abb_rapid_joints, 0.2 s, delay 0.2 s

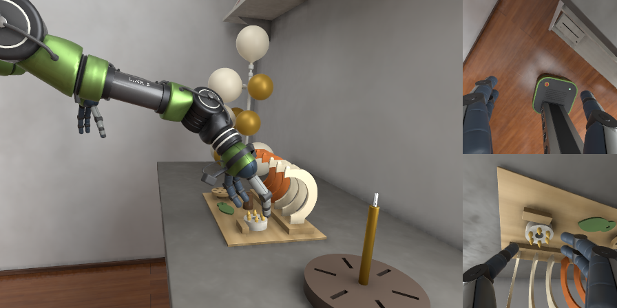R joints 13 -4 80 -45 -53 -71, 500 -371 859, 44 -2 -90, 4 100 0, 66, tips 0 -42 145, 12 41 147, -12 41 147. L joints 30 -18 110 41 -102 72, 345 282 946, 11 -1 -99, 14 -99 2, 126, tips 0 75 145, 12 -74 147, -12 -74 147. Torso joints 814. Camera 44 -842 1098, 62 76 -19, 78 -63 5
T_ROB_R: MoveAbsJ [13.2,-4.2,80.3,-45.2,-52.8,-70.6], vmax, fine, tool0;
T_ROB_R: g_MoveTo 65.9;
T_ROB_R: Set_thumb [0.0,-42.2,145.5];
T_ROB_R: Set_index [11.5,40.9,146.7];
T_ROB_R: Set_middle [-11.5,40.9,146.7];
T_ROB_L: MoveAbsJ [29.9,-17.6,110.3,41.1,-102.0,71.6], vmax, fine, tool0;
T_ROB_L: g_MoveTo 126.1;
T_ROB_L: Set_thumb [0.0,75.2,145.4];
T_ROB_L: Set_index [11.5,-74.1,146.5];
T_ROB_L: Set_middle [-11.5,-74.1,146.5];
Set_torso [814.2];

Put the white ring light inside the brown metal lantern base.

T_ROB_R: MoveAbsJ [13.0,-1.0,71.2,-48.8,-48.8,-65.0], vmax, fine, tool0;
T_ROB_R: g_MoveTo 66.1;
T_ROB_R: Set_thumb [0.0,-42.4,145.5];
T_ROB_R: Set_index [11.5,40.6,146.6];
T_ROB_R: Set_middle [-11.5,40.6,146.6];
T_ROB_L: MoveAbsJ [30.0,-17.6,110.4,41.1,-102.0,71.5], vmax, fine, tool0;
